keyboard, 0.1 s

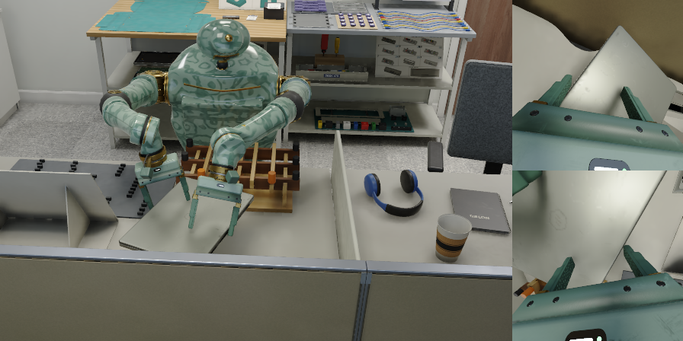R -223 842 1218, 22 97 -5, -96 21 -18, 89. L -103 842 1101, -19 82 -54, -97 -23 -1, 89. Base. Camera 1007, 1 52 85, 100 -1 0

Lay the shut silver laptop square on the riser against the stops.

R> d2 r8 w6 e1 x4 L> d1 r9 w5 e1 x4
